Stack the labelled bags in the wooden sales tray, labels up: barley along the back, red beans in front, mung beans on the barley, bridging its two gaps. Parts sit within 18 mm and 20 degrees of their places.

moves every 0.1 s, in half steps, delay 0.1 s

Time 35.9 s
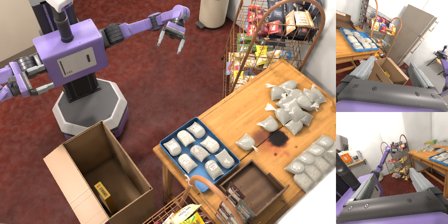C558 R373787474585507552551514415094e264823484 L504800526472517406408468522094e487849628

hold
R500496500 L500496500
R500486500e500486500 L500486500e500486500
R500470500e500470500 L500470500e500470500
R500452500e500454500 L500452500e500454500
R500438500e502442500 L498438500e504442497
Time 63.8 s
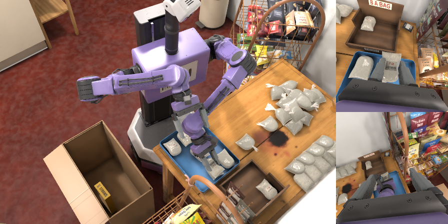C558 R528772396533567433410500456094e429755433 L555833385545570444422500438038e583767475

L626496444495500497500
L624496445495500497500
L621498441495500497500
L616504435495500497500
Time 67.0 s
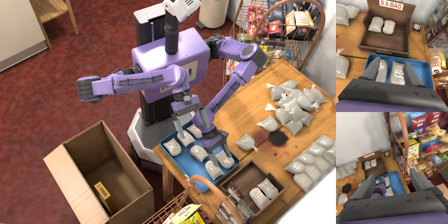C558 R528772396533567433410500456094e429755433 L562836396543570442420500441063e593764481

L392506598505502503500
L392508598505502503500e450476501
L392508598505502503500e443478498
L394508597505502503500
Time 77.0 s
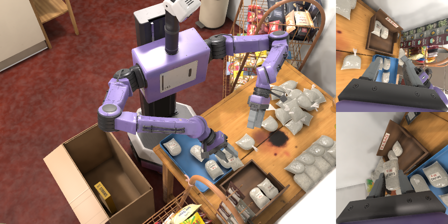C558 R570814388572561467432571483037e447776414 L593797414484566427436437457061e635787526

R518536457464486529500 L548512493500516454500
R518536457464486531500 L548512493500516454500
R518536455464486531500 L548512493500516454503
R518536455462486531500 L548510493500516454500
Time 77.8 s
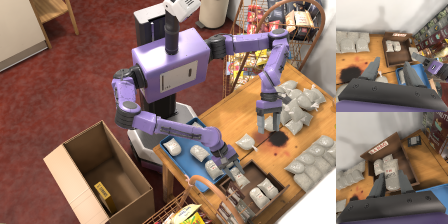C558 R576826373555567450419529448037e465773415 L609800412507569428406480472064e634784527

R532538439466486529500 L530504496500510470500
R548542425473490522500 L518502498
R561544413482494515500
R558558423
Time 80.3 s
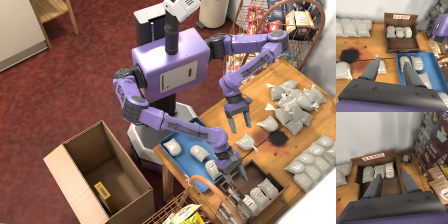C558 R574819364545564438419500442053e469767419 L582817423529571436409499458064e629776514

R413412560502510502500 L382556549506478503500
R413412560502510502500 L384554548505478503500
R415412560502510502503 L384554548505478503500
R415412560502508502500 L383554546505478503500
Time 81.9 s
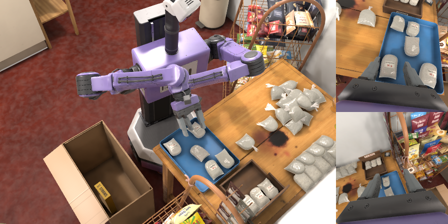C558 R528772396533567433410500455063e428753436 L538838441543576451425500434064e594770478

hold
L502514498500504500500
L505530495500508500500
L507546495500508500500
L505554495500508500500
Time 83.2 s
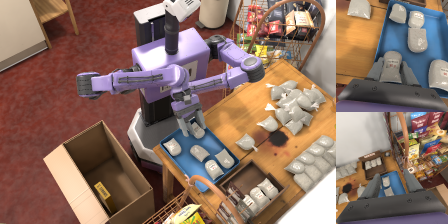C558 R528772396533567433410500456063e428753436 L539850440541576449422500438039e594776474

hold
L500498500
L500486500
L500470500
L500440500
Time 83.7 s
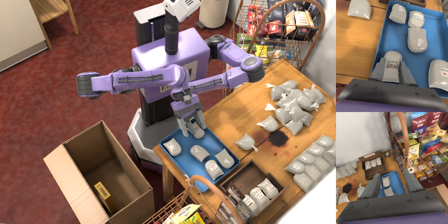C558 R528772396533567434410500456063e428753436 L539849440541576449422500438038e594776475

L500420500
L500420500
L500436500
L500462500
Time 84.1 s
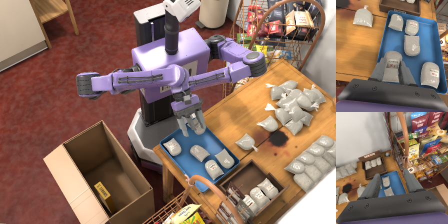C558 R528772396533567433410500456063e428753436 L539838440540576449421500438038e596770478

hold
hold
hold
hold
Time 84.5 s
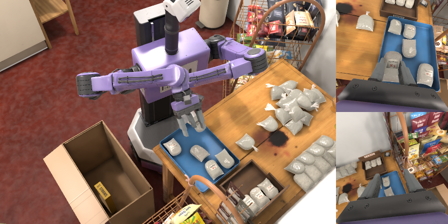C558 R528772396533567434410500456063e428753436 L539834440541576449422500438038e597768480

L508500485
L517498465
L533498431
L545498405498500498500
L555498387
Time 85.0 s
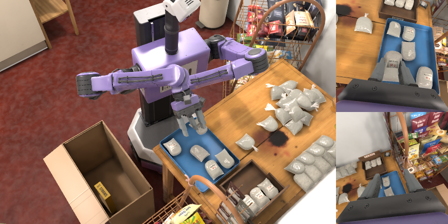C558 R528772396533567433410500456063e428753436 L541833435541576449421500438038e598769481

L558498381495500497500
L558496379495500497500
L560496377
L559496375495500497500
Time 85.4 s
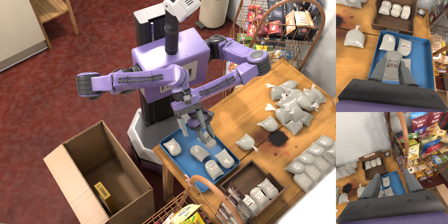C558 R528772396533567433410500456063e428753436 L551833416542575448422501438038e601772480

L560498377495500497500
L560496377494502497500
L560498377
L562500378496502499500
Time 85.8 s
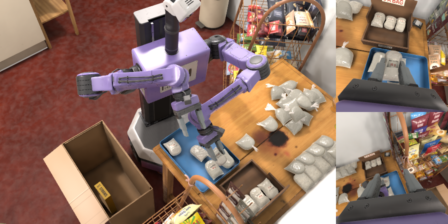C558 R528772396533567433410500456063e428753436 L561833396543573447422501437038e601777477

L564506382496500499500
L568518390
L567532400
L549552429
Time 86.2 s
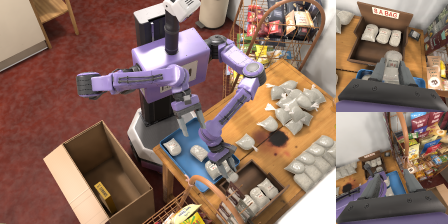C558 R528772396533567433410500456063e428753436 L571834376544572446422500437038e597784473

L531566459
L510564484
L503552495498502500514
L500532500
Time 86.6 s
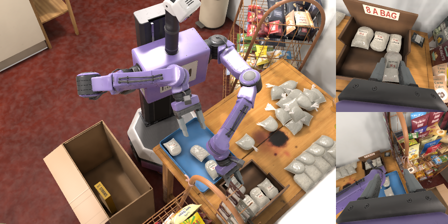C558 R528772396533567434410500456063e428753436 L578843367544572446422500437038e595792469

hold
L498504500
hold
hold
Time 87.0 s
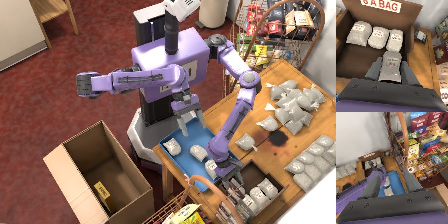C558 R528772396533567434410500456063e428753436 L578848367543571445422500438052e595794469

hold
L500496500
L500480500
L497458505
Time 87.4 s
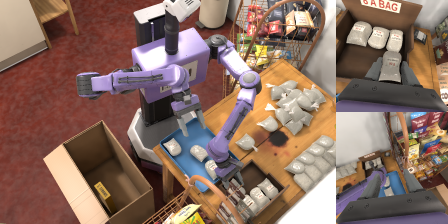C558 R528772396533567434410500456063e428753436 L578847367543572445421500438052e595794469

L480432519
L457422540
L428440562502502500500
L406468578502504502511
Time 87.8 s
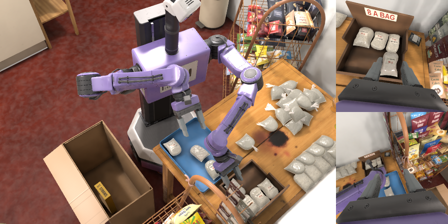C558 R528772396533567434410500456063e428753436 L574837371543571445421500438052e596789470

L391494586504504501500
L383504589504504501500
L381508589504504501500
L381508591504504501500
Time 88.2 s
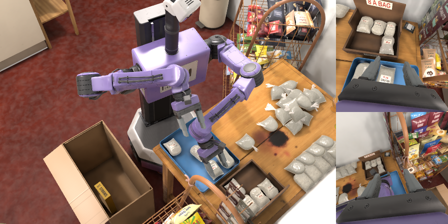C558 R528772396533567434410500456063e428753436 L556835384541572445420500440063e594782472

L381510591505506503500
L383508591
L383508591505506503500
L383508591
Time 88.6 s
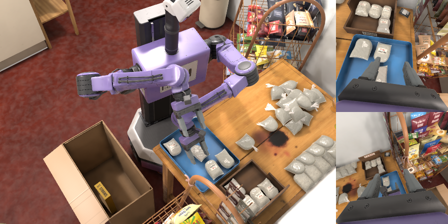C558 R528772396533567434410500456063e428753436 L537836399539574445418500443063e588778471

L383508591504506501500
L387508586504504501500
L405506574504504501500
L427504555
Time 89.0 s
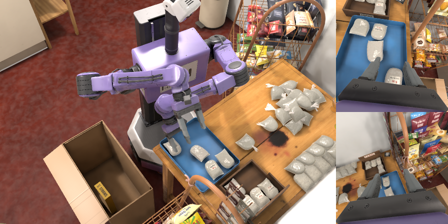C558 R528772396533567434410500456063e428753436 L518837414536575445417500445063e577776469

L458502532502502502500
L480502515
hold
hold
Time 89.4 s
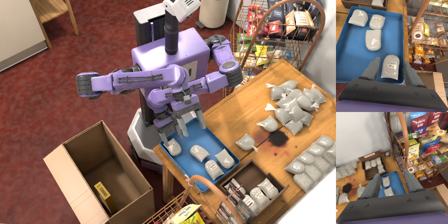C558 R528772396533567433410500456063e428753436 L510838419535576446416500446063e570775468

hold
L502514498
L503528494500498500500
L505546491
L503554492
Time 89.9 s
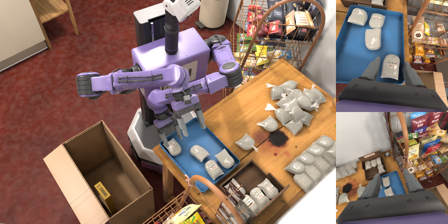C558 R528772396533567433410500456063e428753436 L511839419535576446416500446063e570777468

L503554495
L502544498
L502528500
hold
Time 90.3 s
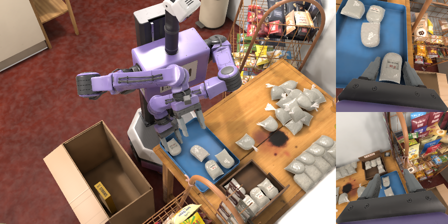C558 R528772396533567434410500456063e428753436 L511848418536576446417500445063e570781466

hold
L500500500500500500473
hold
hold
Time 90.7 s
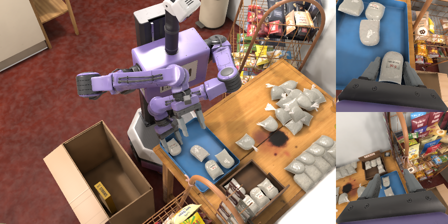C558 R528772396533567434410500456063e428753436 L511850418536576446416500445055e569782465

hold
L500498500
L500486500
L500470500
L500440500
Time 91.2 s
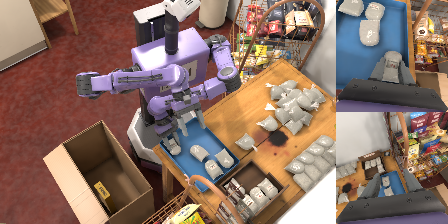C558 R528772396533567434410500456063e428753436 L511849418536576446416500445038e569782465

L500420500
L500420502
L500436502
L500462500
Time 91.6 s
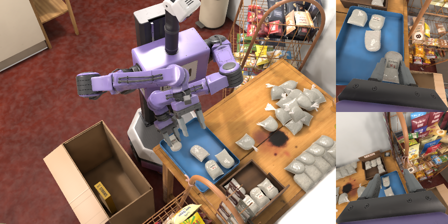C558 R528772396533567433410500456063e428753436 L511837418536576446416500445038e571776468

hold
hold
L500498500
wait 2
L517500494498498500500
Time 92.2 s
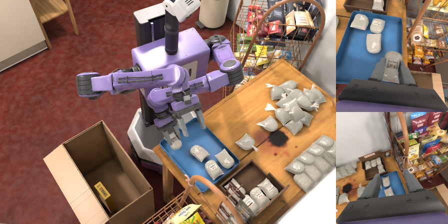C558 R528772396533567434410500456063e428753436 L511834418536576446416500445038e571774469

L540500484
L574498468498496498500
L603498457498496498500
L622496447498496498500
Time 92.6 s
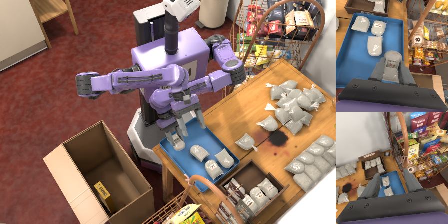C558 R528772396533567434410500456063e428753436 L516834415536576446417500444038e575774469

L630498446498496498500
L630498444497496496500
L630498446495494497500
L630496446
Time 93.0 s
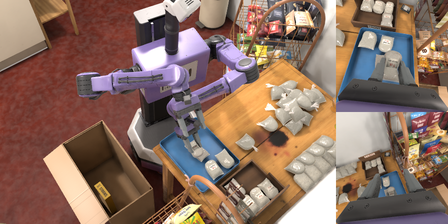C558 R528772396533567434410500455063e428753436 L537833406538575446418500442038e589775473

L630496446495494497500
L632496445
L630498444497496496500
L629498440498496498500
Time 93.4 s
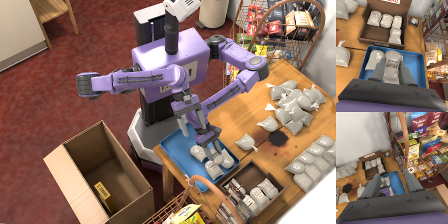C558 R528772396533567434410500456063e428753436 L558833397541573445420500440038e601777478

L624502436496496499500
L617510425496496499500
L604522419
L577544429
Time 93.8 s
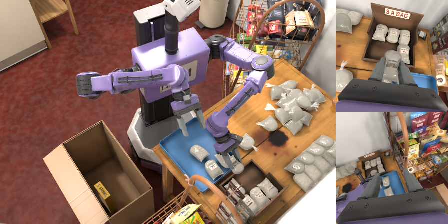C558 R528772396533567434410500456063e428753436 L579833387543572445421500438038e609782481

L549564447
L522570471
L506562487
L493540491
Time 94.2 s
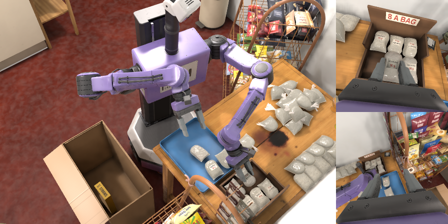C558 R528772396533567434410500456063e428753436 L590842377544572446422500438038e608789478

L484522490500500500515
L484508490
hold
hold
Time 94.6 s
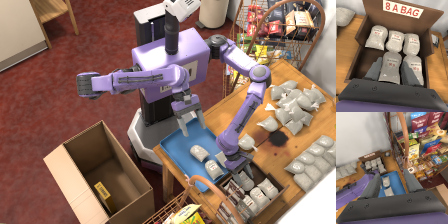C558 R528772396533567433410500456063e428753436 L589847375544571445422500438053e607792476

hold
hold
hold
hold
L498480500
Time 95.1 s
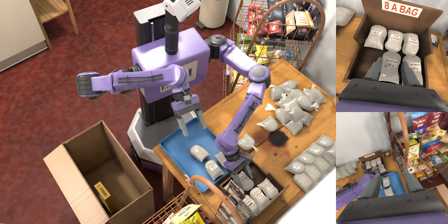C558 R528772396533567434410500456063e428753436 L588847375544572446422500437053e606792476

L496458503
L478430517
L457420538498498500500
L428440560498496498500
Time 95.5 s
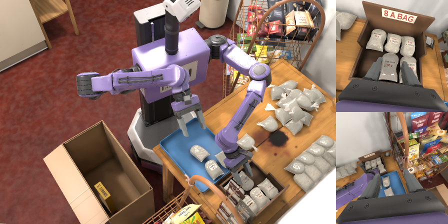C558 R528772396533567434410500456063e428753436 L587841376544572445422500438053e606789476

L405472574500494498514
L390498582500492498500
L384510585500492498500
L384510585500492498500
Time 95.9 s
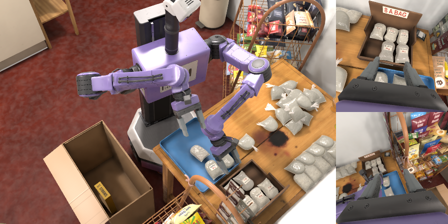C558 R528772396533567434410500456063e428753436 L571835388546571446424500435067e604782477

L385510587500492498500
L383512587500492500500
L386512584500492500500
L405510570500494500500
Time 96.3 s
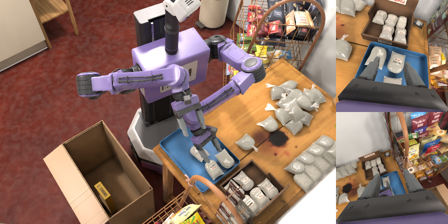C558 R528772396533567433410500456063e428753436 L552837402549570447427500432067e595777474

L426508553500494500500
L458504532
L480504515500498500500
L495500505
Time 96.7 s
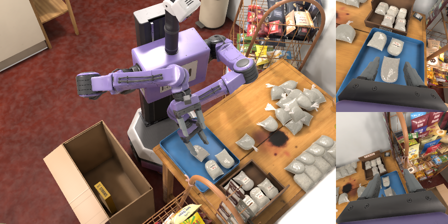C558 R528772396533567433410500456063e428753436 L540838410550570449429500430067e586775472

hold
L500500500
hold
L505506495
L514518486
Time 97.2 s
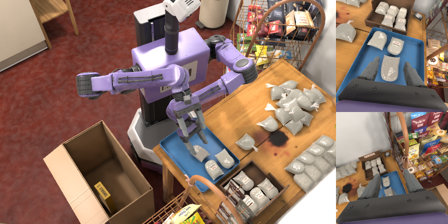C558 R528772396533567434410500456063e428753436 L540838411550569449429500430067e586775471

L519534479
L523550477
L518554481
L513552488
